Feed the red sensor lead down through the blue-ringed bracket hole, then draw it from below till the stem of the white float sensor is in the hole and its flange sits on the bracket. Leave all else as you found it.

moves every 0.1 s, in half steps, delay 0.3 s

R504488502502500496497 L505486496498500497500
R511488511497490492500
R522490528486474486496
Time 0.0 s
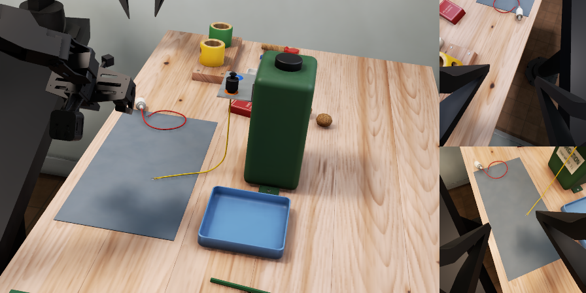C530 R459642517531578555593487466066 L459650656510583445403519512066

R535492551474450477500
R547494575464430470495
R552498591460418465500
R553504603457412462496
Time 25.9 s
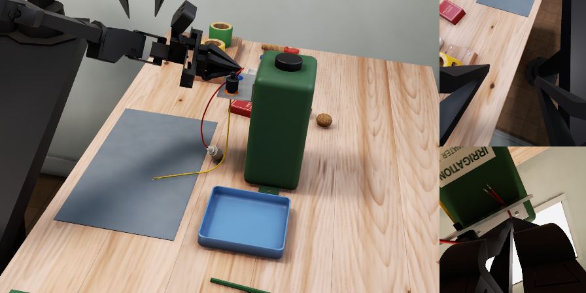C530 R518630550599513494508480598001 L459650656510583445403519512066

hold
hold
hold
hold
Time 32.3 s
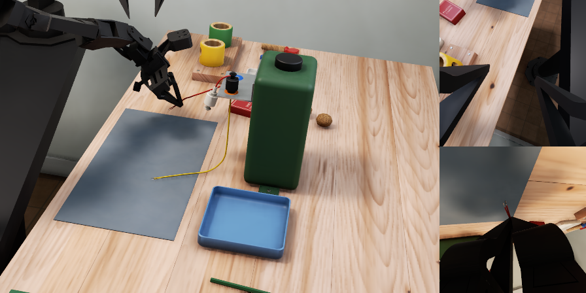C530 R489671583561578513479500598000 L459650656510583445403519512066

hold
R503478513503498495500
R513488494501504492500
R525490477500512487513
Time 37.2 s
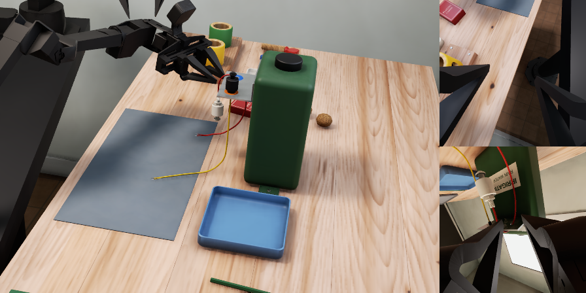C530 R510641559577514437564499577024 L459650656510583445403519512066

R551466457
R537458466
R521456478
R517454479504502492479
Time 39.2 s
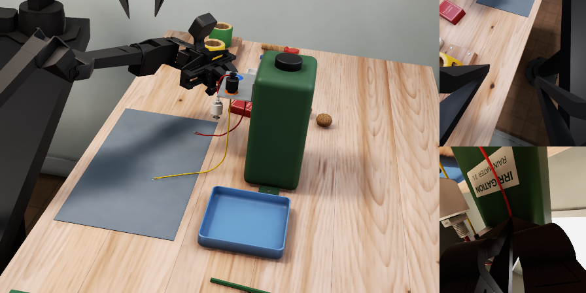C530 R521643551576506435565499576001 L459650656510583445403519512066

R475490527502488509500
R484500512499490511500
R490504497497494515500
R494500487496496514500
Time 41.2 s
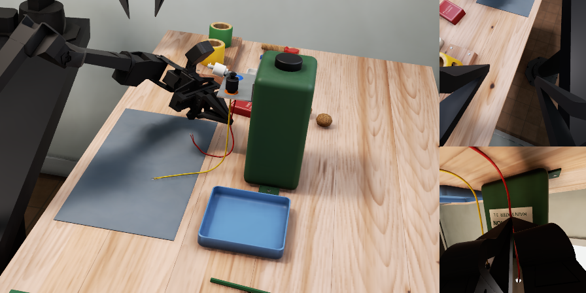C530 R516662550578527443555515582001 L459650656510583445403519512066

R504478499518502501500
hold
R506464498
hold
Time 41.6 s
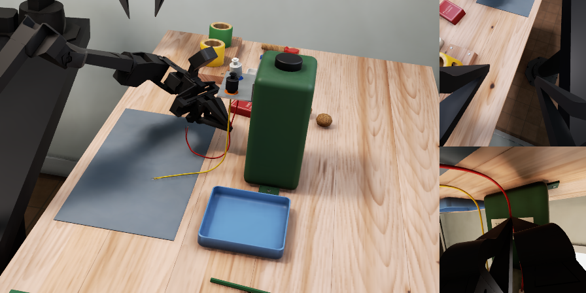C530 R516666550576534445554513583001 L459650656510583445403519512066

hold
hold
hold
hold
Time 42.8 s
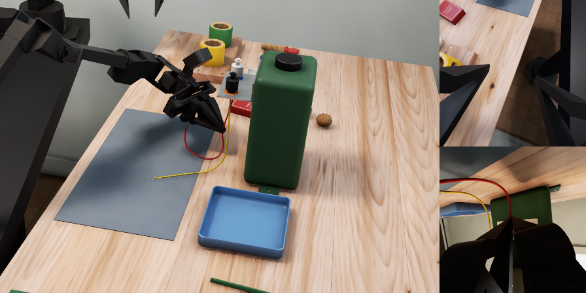C530 R510665550576536445555511583001 L459650656510583445403519512066

hold
R497458502508502494500
R495452509516504498500
R490446516524506501503
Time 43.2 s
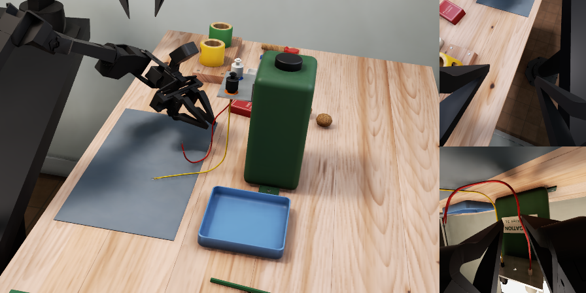C530 R505664552576536446554512583027 L459650656510583445403519512066

R481440525533508507500
R472434532539510510503
R464432539544510514500
R458430544544510516506
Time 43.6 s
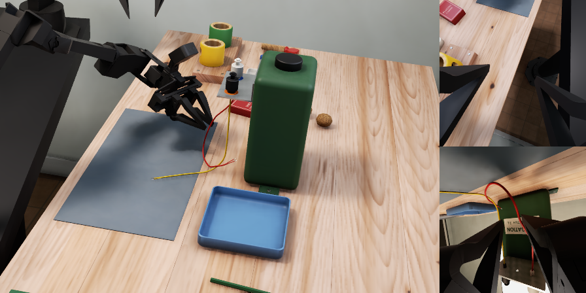C530 R504664552573540445556510582030 L459650656510583445403519512066

R454414544543508519500
R449398545542506521505
R446376548540504522500
R443364547537500521503
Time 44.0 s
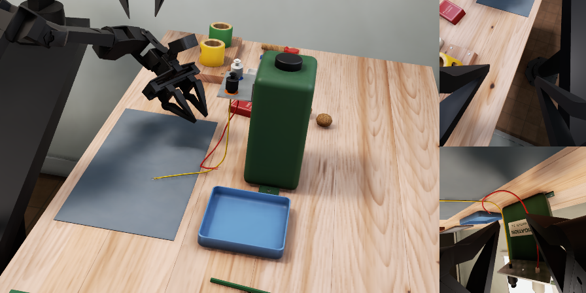C530 R498661556564558449561502579038 L459650656510583445403519512066

R448370544533498520500
R456386535528498513500
R470412524521498507500
hold
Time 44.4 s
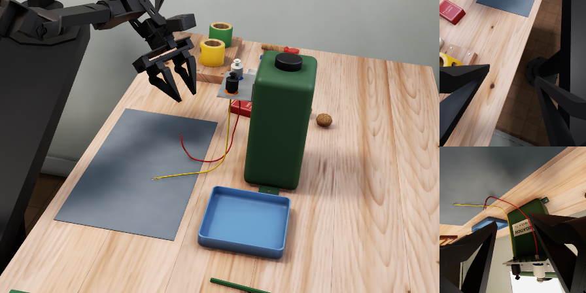C530 R491652561554572457563499577046 L459650656510583445403519512066

hold
R497450505
hold
hold
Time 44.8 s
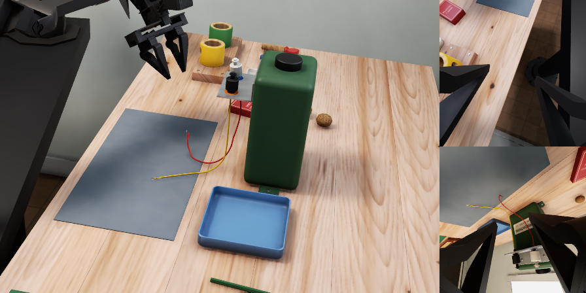C530 R486643565547580463563499577046 L459650656510583445403519512066

hold
hold
hold
hold
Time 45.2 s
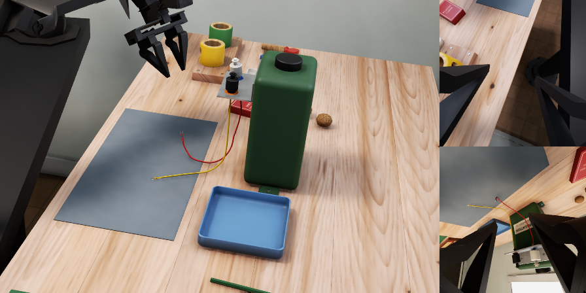C530 R486643565547580463563499577046 L459650656510583445403519512066

hold
hold
R510478497497496490497
R523496490485494484495
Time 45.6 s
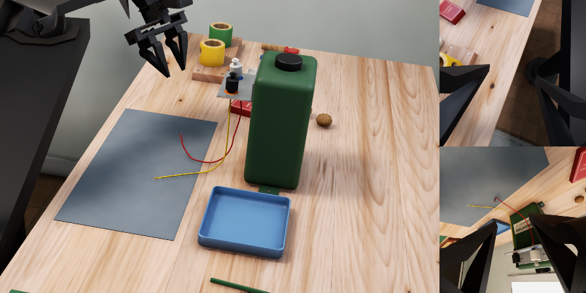C530 R486643565547580463563499577046 L459650656510583445403519512066

R538504480473492478500
R547510478465490475497
R554506475462490471500
R559498474462490469500
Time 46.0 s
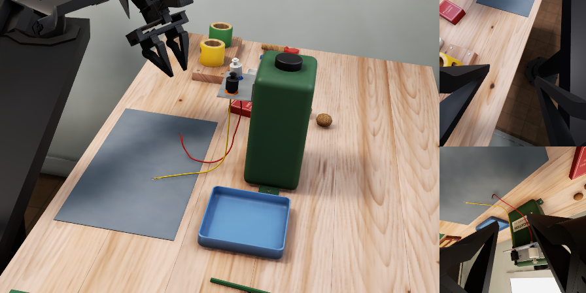C530 R489643564552575459562500578041 L459650656510583445403519512066

R559496474464490467500
R560494473464490467494
R562494472464490467500
R564492472464490467496
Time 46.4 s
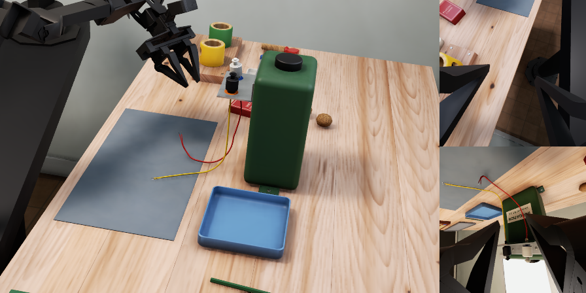C530 R496646561562560450559506581038 L459650656510583445403519512066

R569492468464490467500
R575492466466490470495
R583490457475492474500
R587486449485496481500
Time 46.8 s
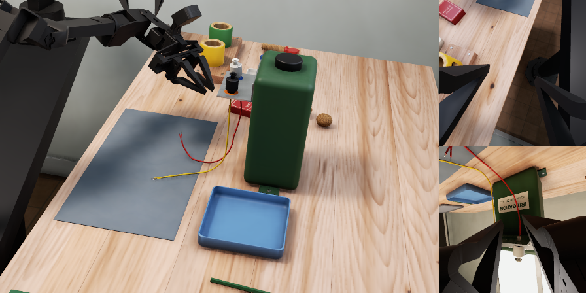C530 R504647557573539444555514582028 L459650656510583445403519512066

R577484449493498488500
R561482457
R537478476
hold
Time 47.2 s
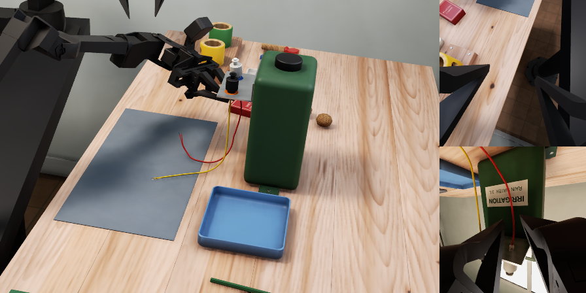C530 R518649550579522443553520582023 L459650656510583445403519512066

R510474503502498493477
hold
hold
hold
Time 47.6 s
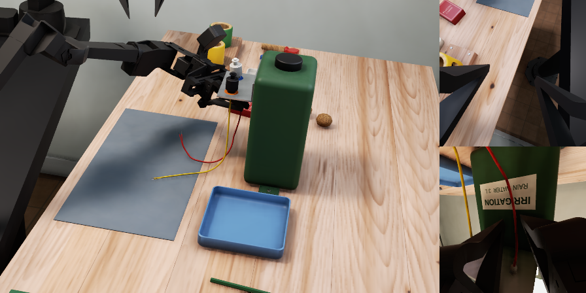C530 R522650547579521443554520582014 L459650656510583445403519512066

R504472502
hold
hold
hold
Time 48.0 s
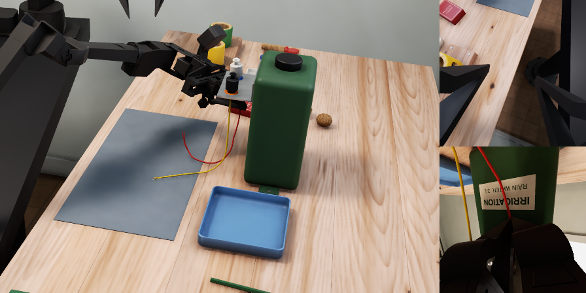C530 R522650547580521443553520582000 L459650656510583445403519512066

hold
hold
R502478506509500485500
R500482510514498476500
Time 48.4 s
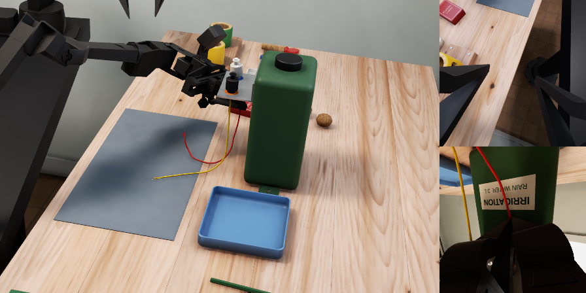C530 R522650547580521443553520582000 L459650656510583445403519512066

R499484511518498468500
R497488512519498462500
R497486512521498458500
R499484511522498457500
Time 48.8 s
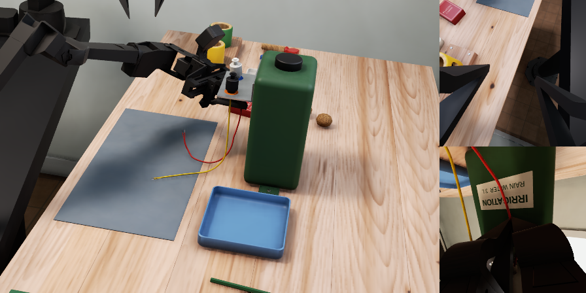C530 R522650547581517444555510583000 L459650656510583445403519512066

R503478510522500457500
R505474509524500456500
R506474508524500456500
R509472505525500455500
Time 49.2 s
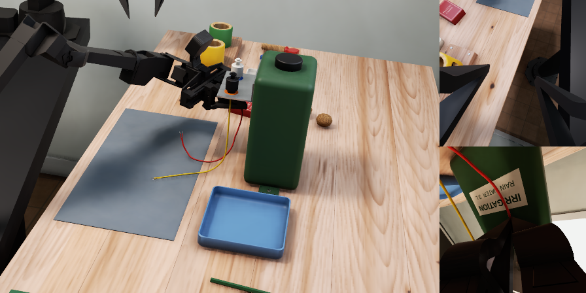C530 R522650549584507445555488583000 L459650656510583445403519512066

R510472503524500456500
R510472500524500456500
R510472497524502456500
R512472496524502456500
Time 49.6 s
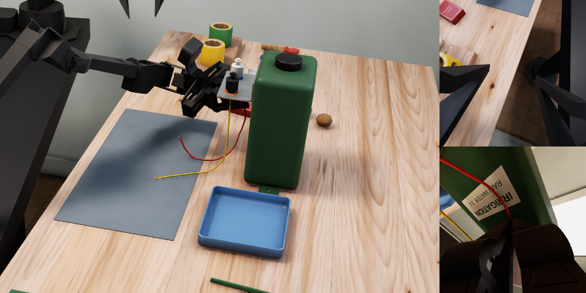C530 R523649549584495445550466580000 L459650656510583445403519512066

R511474494522502460500
R508476494520502467500
R506476495514500476500
hold
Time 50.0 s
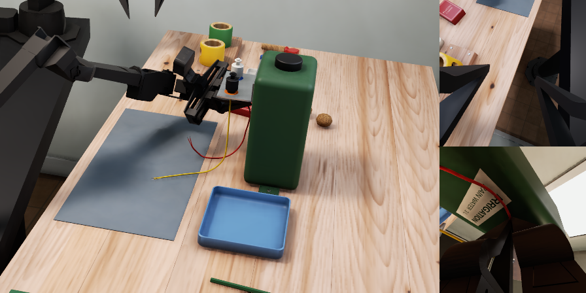C530 R524648550581484444541447575000 L459650656510583445403519512066

hold
hold
hold
hold
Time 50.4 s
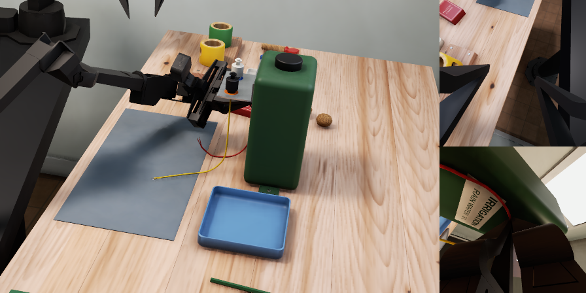C530 R524648550580480444536441572000 L459650656510583445403519512066

hold
hold
R501468494501502502500
R496458498496500511500
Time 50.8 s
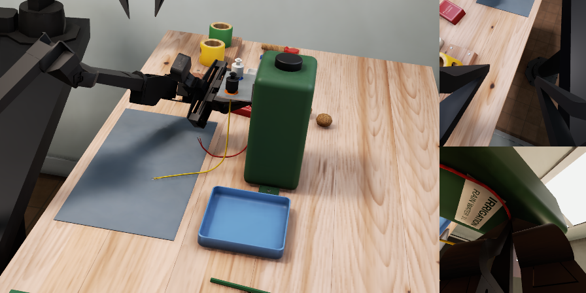C530 R524648550580480444536441572000 L459650656510583445403519512066

R493458498490500523500
R490458497487498528500
R487460500485498532500
R487462500485498532500
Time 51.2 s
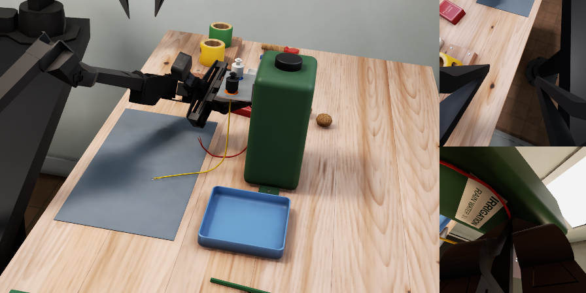C530 R524648549581483444540447574000 L459650656510583445403519512066

R487462503485498532500
R487462503485498532500
R487460503483498534500
R487460503483498534500
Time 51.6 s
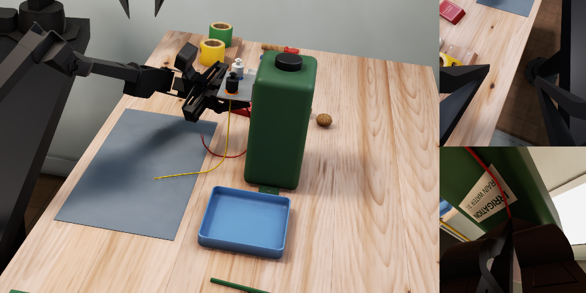C530 R523649549584494445550466580000 L459650656510583445403519512066

R487460503485498532500
R487458503485498532500
R487454503486498531500
R488450504487498528500
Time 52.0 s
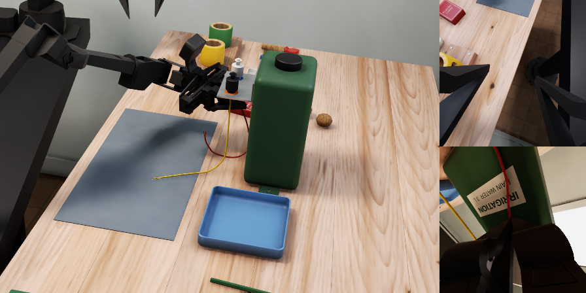C530 R521650548584505445555488583000 L459650656510583445403519512066

R489448506490498523500
R491448507495498517533
hold
hold
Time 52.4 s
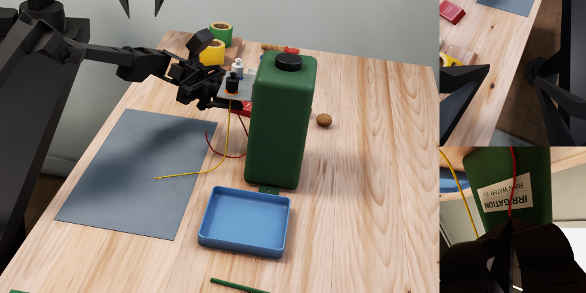C530 R520650548582516444555510583000 L459650656510583445403519512066

R498444507506500495500
hold
hold
hold
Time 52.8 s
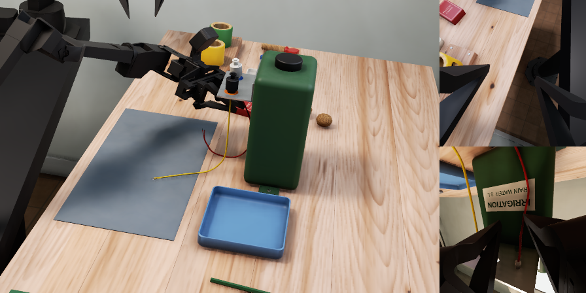C530 R519651548580519444554516583033 L459650656510583445403519512066

R498448507508498491500
hold
hold
hold
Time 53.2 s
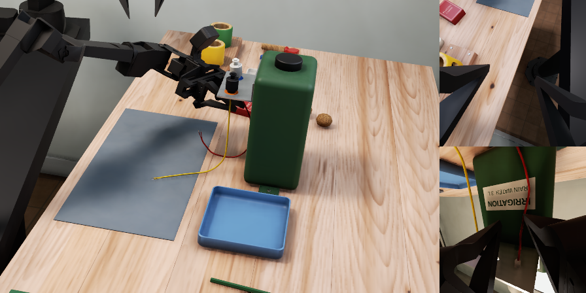C530 R519650548580520443554517582033 L459650656510583445403519512066

hold
R509466508510500484496
R520482509515500478491
R527488512519500469500
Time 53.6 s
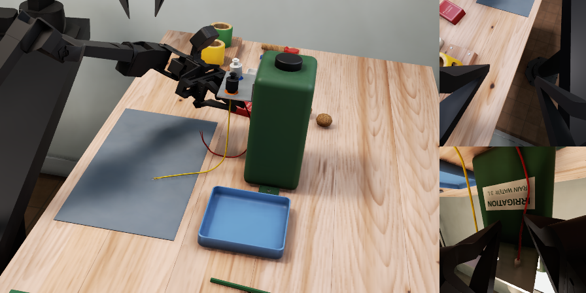C530 R519650548580520444554516583033 L459650656510583445403519512066

R529496510519500469500
R526486507518500471500
R525478506516500475500
R518474504511500481500
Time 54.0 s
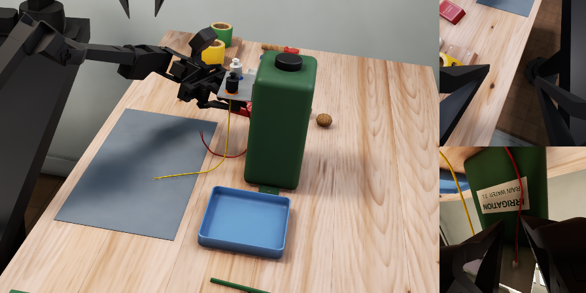C530 R521652550582515445555504583024 L459650656510583445403519512066

R512474503507502487497
hold
hold
R506472498
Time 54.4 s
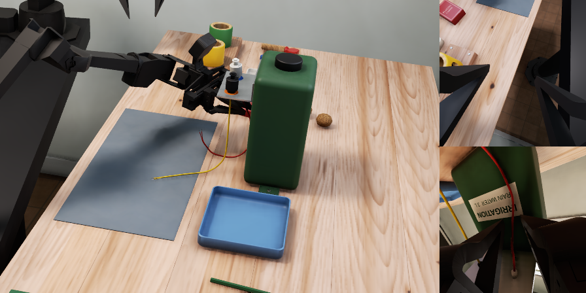C530 R523653551583511446555496583021 L459650656510583445403519512066

R506472498505500493479
hold
hold
hold
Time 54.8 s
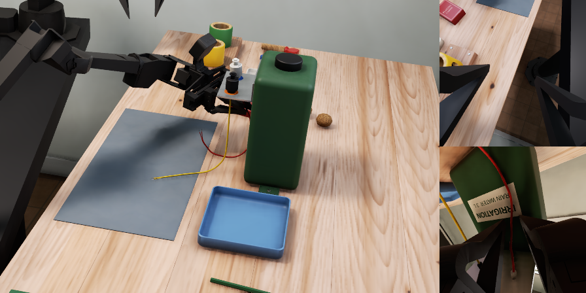C530 R524653551583511445555495583001 L459650656510583445403519512066

hold
hold
hold
hold
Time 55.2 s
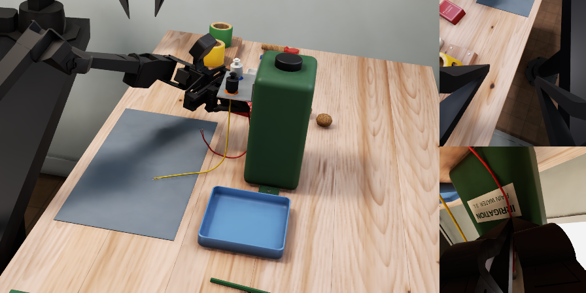C530 R524653551583511446555495583001 L459650656510583445403519512066

hold
hold
hold
hold
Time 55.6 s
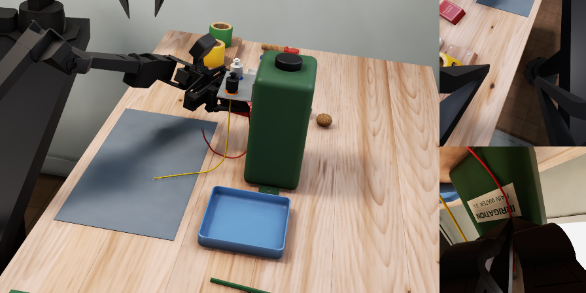C530 R524653551583511446555495583001 L459650656510583445403519512066

hold
hold
hold
hold
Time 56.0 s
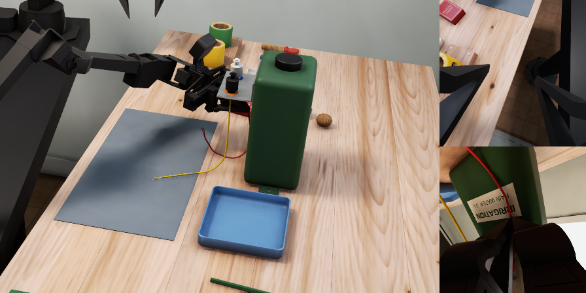C530 R524653551583511446555495583001 L459650656510583445403519512066

R492464499504500492500
R479458499505500491500
R469460499
R462458504
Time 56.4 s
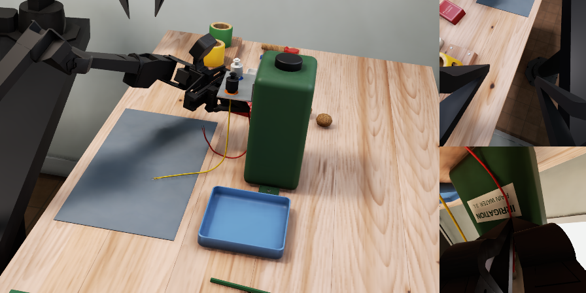C530 R524653551583511446555494583001 L459650656510583445403519512066

R461460505
R461460505
R467458503
R474458503506498495500
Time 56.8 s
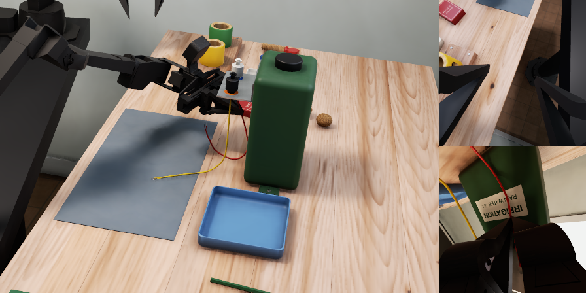C530 R519654550583510445556494583001 L459650656510583445403519512066

R484456502505498503500
R492452503506498513500
R497452502504498525500
R496452501502500532500
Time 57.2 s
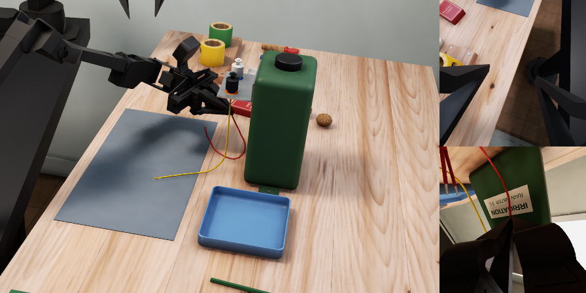C530 R515654550583511445555495583001 L459650656510583445403519512066

R497450500503500533500
R498452497502502534500
R499466496500502536500
R499480496499502537500
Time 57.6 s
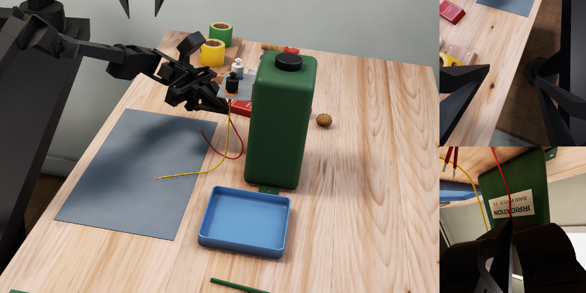C530 R514654550580525445555509583001 L459650656510583445403519512066

R499482496499502531500
R499480498500502526535
R500480500502502516500
hold
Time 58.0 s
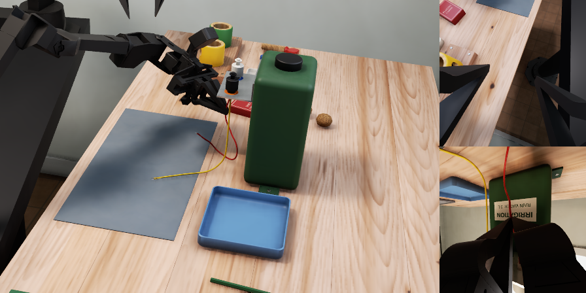C530 R513655549572539443551525582001 L459650656510583445403519512066

hold
R506478498503500498500
hold
R508478497
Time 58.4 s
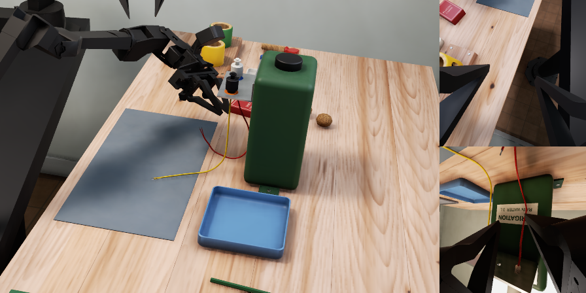C530 R512655550569545443549530582036 L459650656510583445403519512066

hold
hold
hold
hold
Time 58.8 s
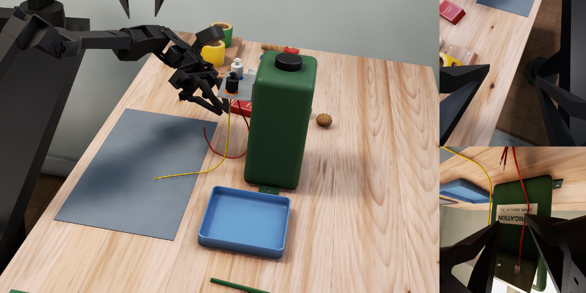C530 R512655550569545443549530582036 L459650656510583445403519512066

hold
hold
hold
hold
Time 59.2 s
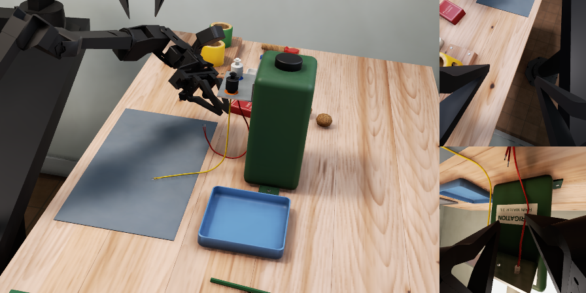C530 R512655550569545443549530582036 L459650656510583445403519512066

hold
hold
R486462514512500493503
R464446529523498490504
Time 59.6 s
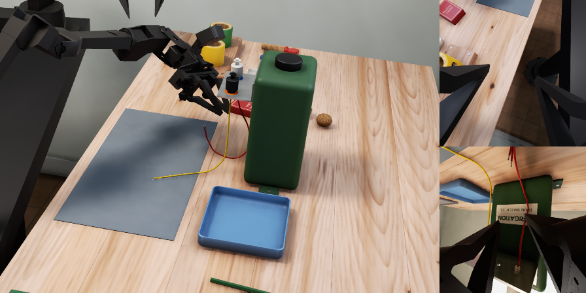C530 R512655550569545443549530582036 L459650656510583445403519512066

R440432547534494491500
R426414561543490494503
R426412561545486502500
R434414552543484512500
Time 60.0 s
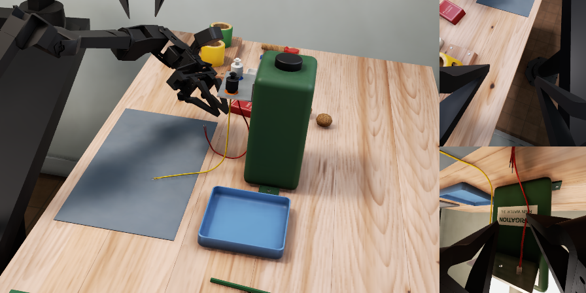C530 R509655551569548446549524584040 L459650656510583445403519512066

R444416539541482516500
R450416534538480519503
R458422528535482515500
R465428523530486512500
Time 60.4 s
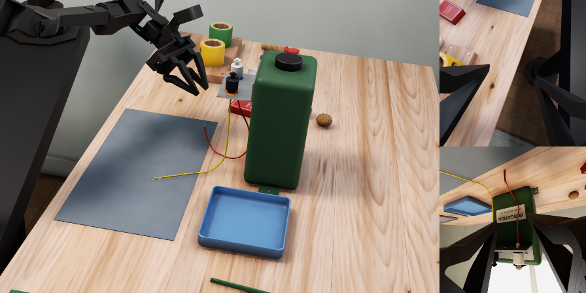C530 R498647560568562462542509590043 L459650656510583445403519512066

R476442514521490507500
R485452507
R492458503
hold
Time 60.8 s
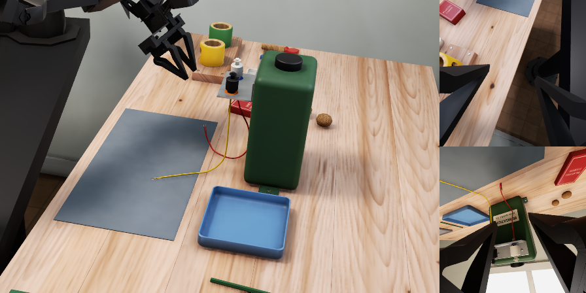C530 R493641564564573476534500594046 L459650656510583445403519512066

hold
hold
hold
hold
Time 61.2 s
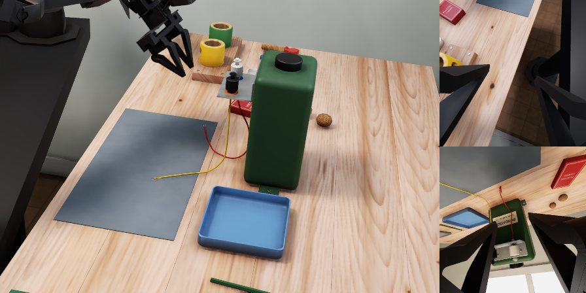C530 R492641564563574478533500594046 L459650656510583445403519512066

hold
hold
hold
hold
